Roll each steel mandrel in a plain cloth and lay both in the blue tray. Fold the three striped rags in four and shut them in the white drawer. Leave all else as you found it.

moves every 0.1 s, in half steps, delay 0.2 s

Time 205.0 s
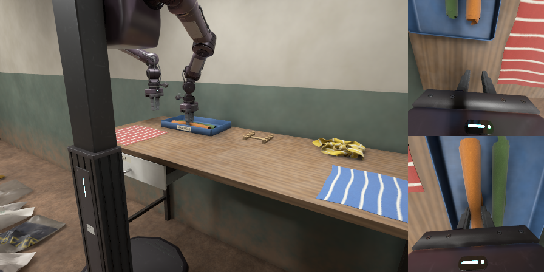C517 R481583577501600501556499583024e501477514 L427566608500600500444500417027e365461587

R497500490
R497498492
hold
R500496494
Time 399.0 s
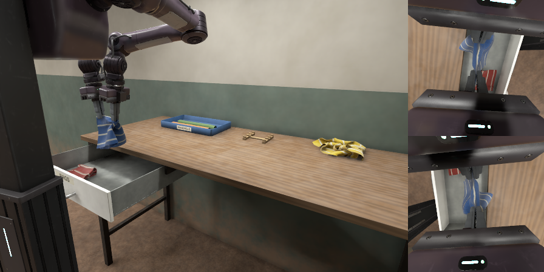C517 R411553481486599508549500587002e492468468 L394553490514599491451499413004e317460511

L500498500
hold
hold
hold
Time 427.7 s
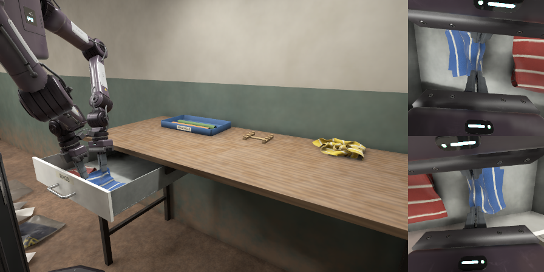C517 R385607459526597501581479446002e407519388 L396607475509597476419521554003e373484541

Re484510476
Re482508480
Re483508483
Re484508485
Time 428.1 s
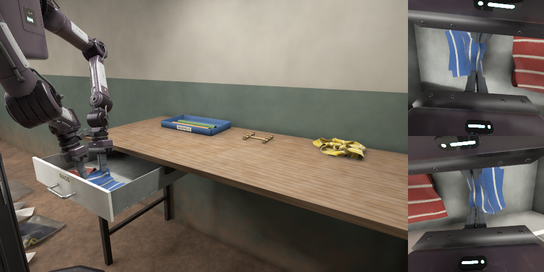C517 R385607459526597501581479446002e402522381 L396607475509597476419521554003e373484541

R501496496 L499496497
R502492494 L501490496
R504486495498500499500 L504484495
R505480493 L507480494499500497500
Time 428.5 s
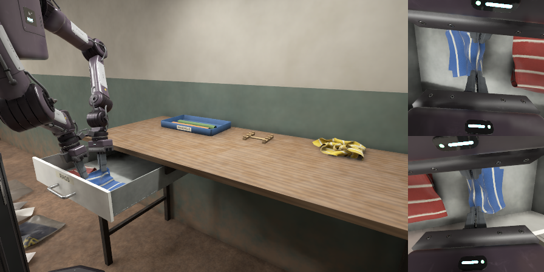C517 R385606459526597501581479446002e401523378 L396606475509597476419521554003e372483541

R506476491499500497500 L507476492
R508474490 L508472490
R510474491499502497500 L509472493501500498500
R508474490 L507474494499500497500
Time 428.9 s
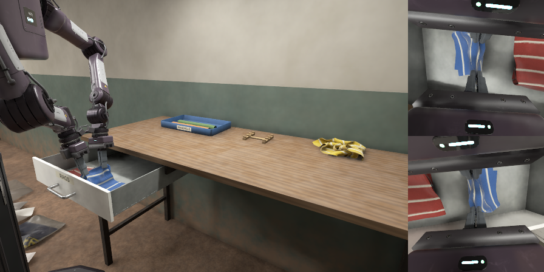C517 R387602458527596500581477446002e401523377 L398602474510596475419523554003e372482542

R503478493498500499500 L504480495
R499486497 L501486498
R492494503 L492494503e499492504
R484502507 L486502507e494494504
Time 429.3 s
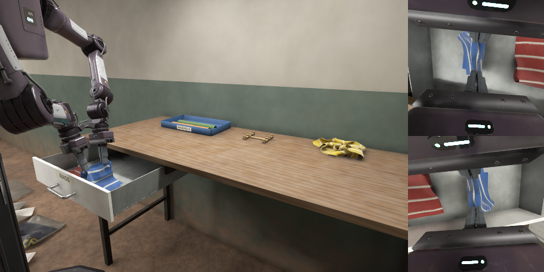C517 R388597457528596499581476446002e402523374 L399597473511596475419524554003e370479544

R481508510 L481508510e490498503
R481512510 L480510512e488500502
R481512510 L481514510e486502503
R482516508 L481516510e485508500
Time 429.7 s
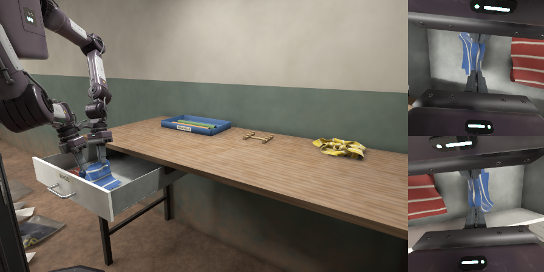C517 R385598459528596499581476446002e401523378 L396598476511596475419524554003e369478544

R482518508 L482518508e485508500
R484520509 L484518509e486510499
R484520509 L486520509
R484520509502500501500 L484520509502500501500
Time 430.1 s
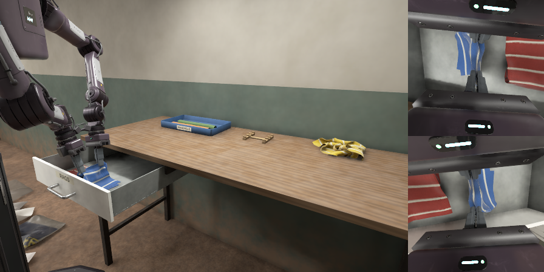C517 R381603461528596499581476446002e398523382 L392603478511596475419524554003e365480544

R484518509 L484520507
R485518505501500503500 L484518507
R490512503 L490510505
hold
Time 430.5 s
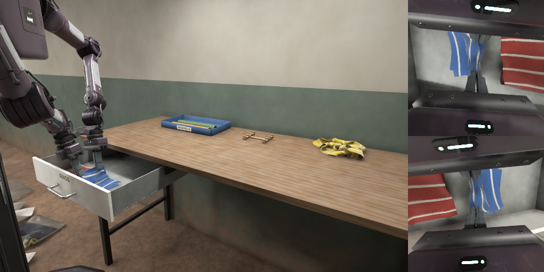C517 R378607464527596499581477446002e396523386 L389607480511596475419523554003e365482544

hold
R499498497
hold
Re497506497
Re498516495 Le498504506
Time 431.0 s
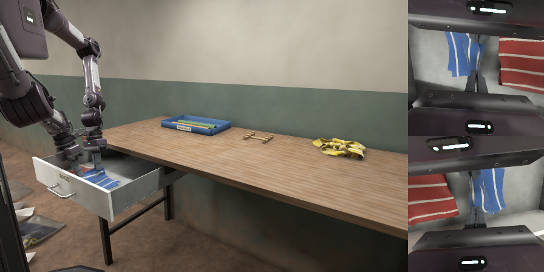C517 R378608464526596500581478446002e396523386 L388608480511596475419523554003e364482544

R497498497e501524492 L499496497e493508508
R499496497e503530493 Le489510511
Re503534493 Le487512512
R501498498e503536493 Le486514509
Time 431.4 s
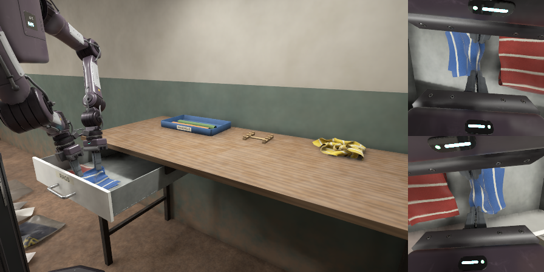C517 R377608464526596500581478446002e396527384 L388607480511596475419523554003e363484545

R499500497e502534494 L500500500e486514509
Re501528496 Le489512506
R499500497 L501500498
L499500497
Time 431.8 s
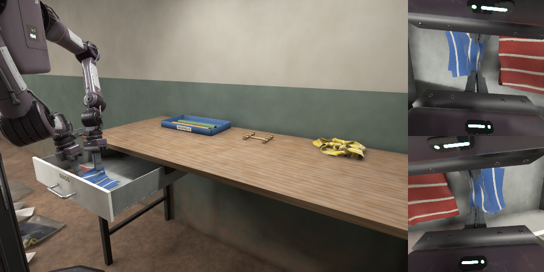C517 R377608464526596500581478446002e397535382 L388608480511596475419523554003e360487547

hold
hold
hold
R495506502 L495506502501500503500
R490514503 L491514505
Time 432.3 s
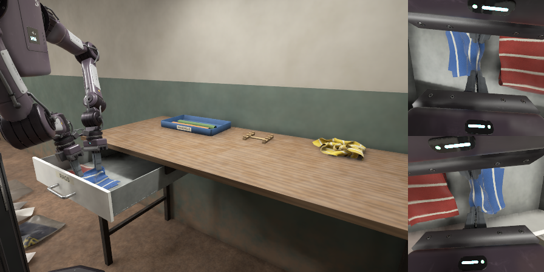C517 R378608464526596500581478446002e397535382 L388608480511596475419523554003e360487547

R490518505502500501500 L490516505
R490516503 L490516505
R490514503 L492514503502500501500
R490514503501500503500 L493514502
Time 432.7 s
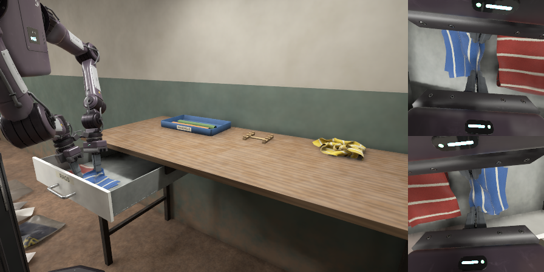C517 R376611465526596500581478446002e396535385 L387611481510596476419522554003e360488547

R496510500 L493510502
R496506499 L496506500
hold
hold
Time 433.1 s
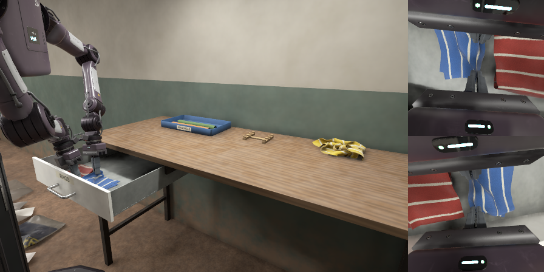C517 R375613466525597501581479446002e395535385 L385613482509597476419521554003e361489546

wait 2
R501500498500500500510 L498498499502500501510
L498498499502498501509
R498500499
R498498499502500501514 L498498499501500503512
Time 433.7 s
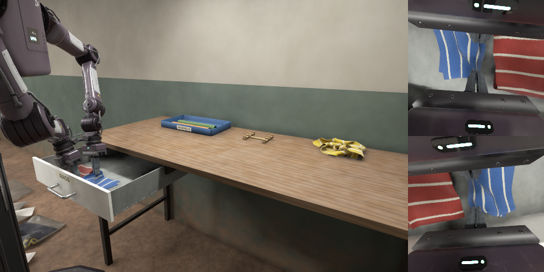C517 R375614466525597501581479446002e395535386 L385614482509597477419520554003e361490546

R498498499 L497498501
R498498499501500503500 L498498499501500503506
R497498501503500503500 L498498499503500503500
R496496500503500503500 L498496499503500503500
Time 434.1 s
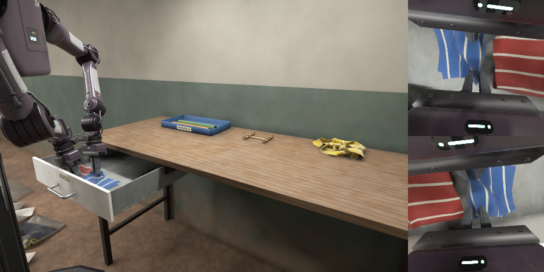C517 R374614466524597501582480446016e395535385 L385614483508597477418519554013e361489546

R496494500503500503500 L496494500503500503500
R494492500504500506503 L494492500504500506500
R493488502505500509500 L493488502505500509500
R493484502505500509500 L493482502505500509500
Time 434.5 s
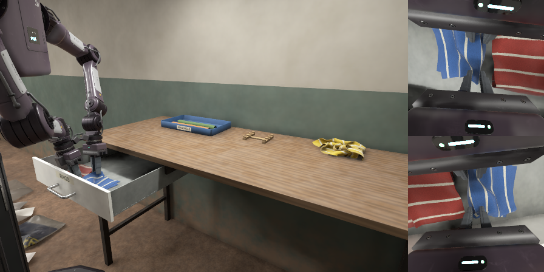C517 R374613467522598503582484445016e395535383 L385613483505598479417516554018e362489546

R493480502505500509500 L493480502505500509500
R493476502505500509500 L493478502505500509500
R494472500506500507500 L495472502506500507500
R496468499506500507500 L499468502506500507503
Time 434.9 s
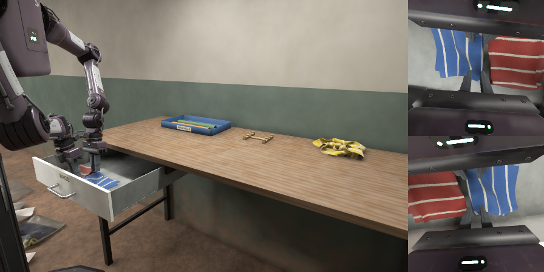C517 R372609467515599507583492445019e394536380 L383609484498599483417508555018e363488547

R502464494504500506500 L503464499506500507500
R509464488504500506506 L510462495504500506507
R518464481503496503500 L521464489502496505500
R532466474501494503510 L533466483503494503504
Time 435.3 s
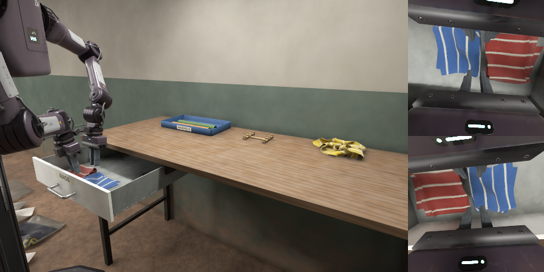C517 R372602467510599511583498445019e393537374 L384602484494599487416502555025e364485547

R546468466499492502500 L545468479504492501500
R553468459497490501515 L553468476503490499504
R558468456498488499500 L555468474501488498500
R552472460498490499500 L553470476501490498500
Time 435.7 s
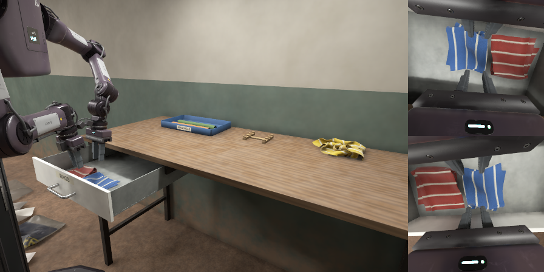C517 R381595461507599512586500449034e390537364 L392595481493599488414499551033e371485546

R531484476500494500500 L532482485502494501500
R510494491e492504488 L509494493
Re500506494 Le508496501
hold
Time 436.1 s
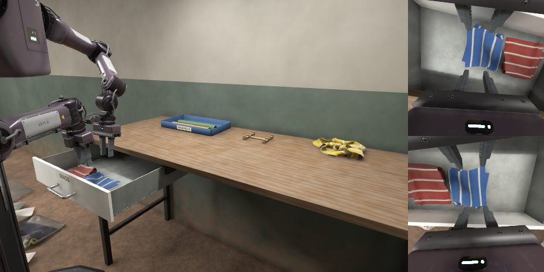C517 R390590454506599512589501454034e387537358 L401590477494599489411499545033e377486544

hold
hold
hold
Re506500507
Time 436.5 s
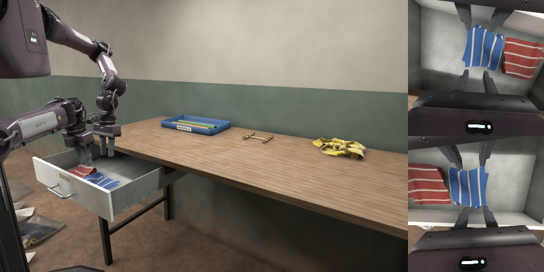C517 R390590455506599512589500454034e387538358 L401590477494599489411500545033e377485544

Re508500512
Re509500516
R507494492500498500503e506502511 L509494495500498500503
R531482476498494499500e475498488 L531482486501494498500
R554472457497488501500e499498476 L547472480503488499500
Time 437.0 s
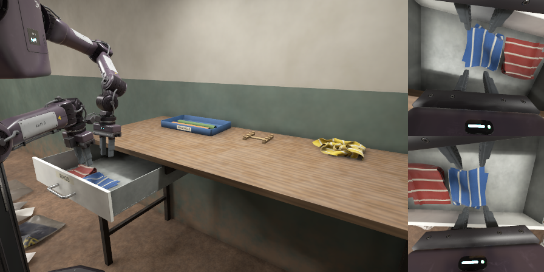C517 R390590454506599512589500455034e387537358 L401590477494599489411499545033e378485544

R558472450497482501500 L548470476503482499500
R568466437497476501500 L542470480503480499500
R575464431497470501500 L536472486504476500500
R566468442496470500500 L534472490504474500500
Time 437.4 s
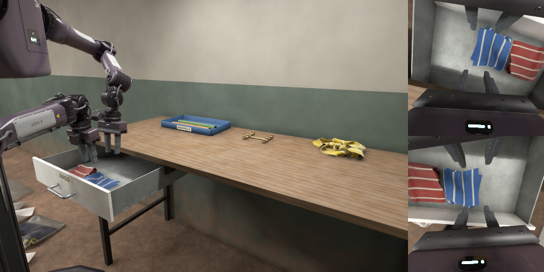C517 R399585449505599511592500462037e385537353 L411584473496599489406500535036e385485541

R560472453496472500500 L530472490503474499500
R559472454496474499500 L530472490503474499500
R558474456496474499500 L530474488504474500500
R559474454496474500500 L530474488504474500500
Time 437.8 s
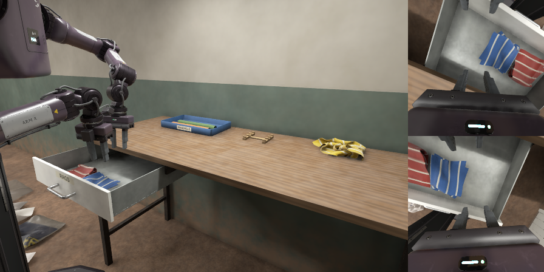C517 R414578437501600509599500483037e378536350 L418578471498600491401499516036e389484539

R559474454496474500500 L530472488504474500500e527490485
R560472457496474499500 L532472491504476500500e535476482
R560470461494478498500 L533470492504478500500e537464482
R562468468494482498500 L534470496504480500500e535460482
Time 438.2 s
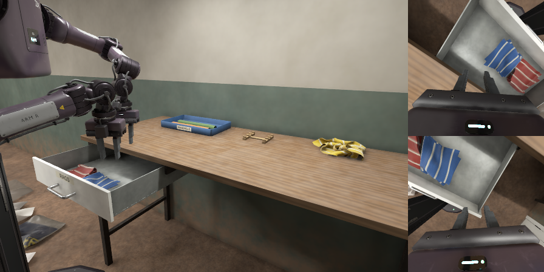C517 R428573427499600507600500503037e375537354 L425572469500600494400499496036e396481535

R565468476496484499500 L539468500504484500500e534458479
R564468480496486500500 L540466503504486500500e529458481
R561468481494486500500 L538468502504488500500e527456481
R553472484494490498500 L532472502504490501500e525460480
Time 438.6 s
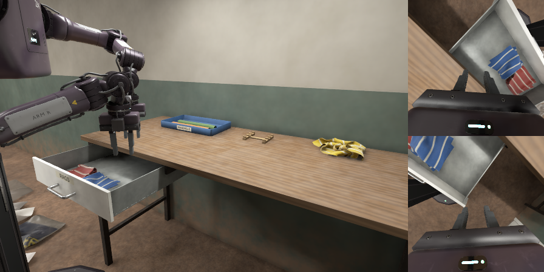C517 R442566421499600503599500517037e381538361 L434566469500600497402500482036e403471531

R537480489496492499500 L522480500504492501500e520472482
R520488493 L512486498e514482486
R508494497
hold
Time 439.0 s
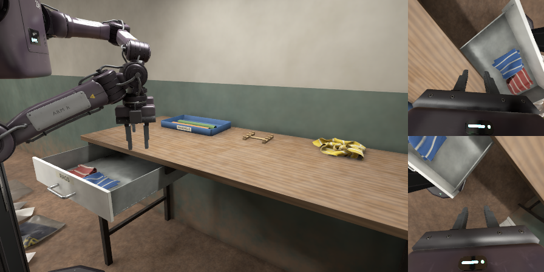C517 R453561418499600500597501524037e387538365 L440561469499600500403499475036e407464528

R498498499
hold
B501499501
B504495502
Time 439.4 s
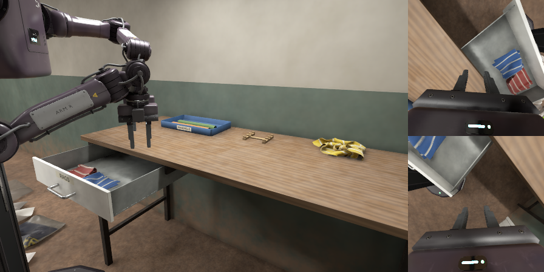C517 R453560418499600500597501524037e388538365 L440560469500600500403500475036e407464528

B509488505
B515480508
B521472511
B526466514
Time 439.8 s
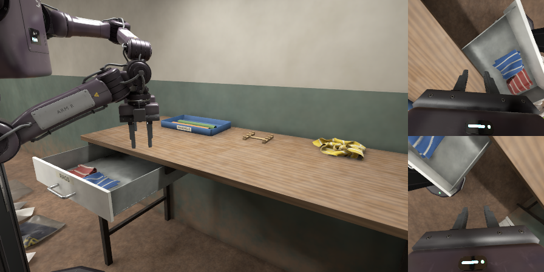C517 R456560417500600500597500525037e393538362 L443560468500600500403500474036e410464525

B530461517
B534457518
L497498501 B537454520
B539451521
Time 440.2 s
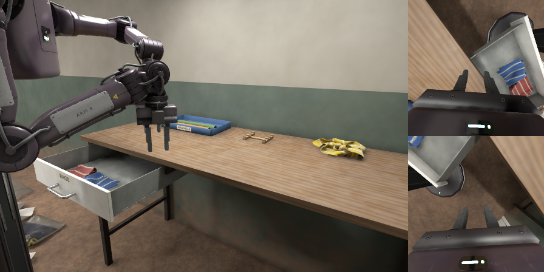C517 R473560410500600500596500530037e413538352 L457560460500600500405500470036e422464515

B541448523
B542446523
B542446523
B541447522
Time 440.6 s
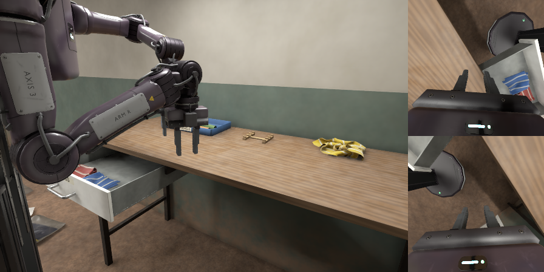C517 R496560402500600500593500536037e442538340 L477560451500600500407500463036e438464504

B540450521
B537452520
B534456519
B531460518
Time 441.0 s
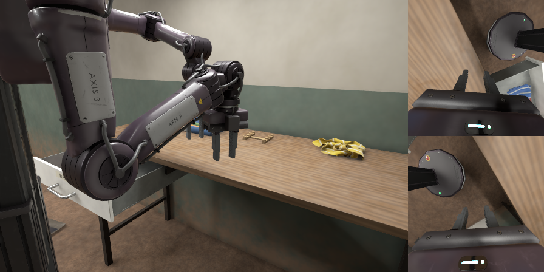C517 R521560395499600500591501542037e470538329 L499560442500600500410500457036e456464493

B527466515
B522472512
B517478509
B512485507
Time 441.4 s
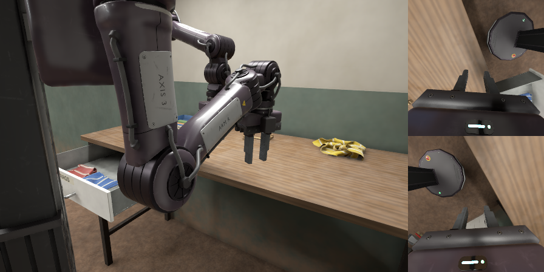C517 R540560391499600500588501547037e490538323 L515560437499600500412500453036e468464486

B506492504
B503497501
B505499501
B511498503
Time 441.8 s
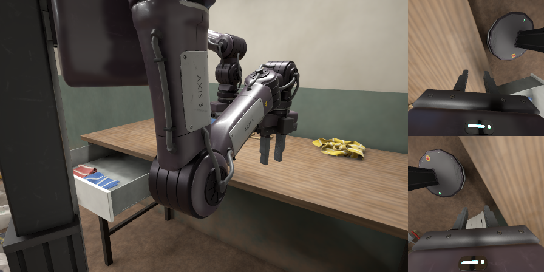C517 R546560390499600500588501548037e495538322 L520560436499600500413500451036e472464485

B518496505
B524494506
B529492507
B534491508
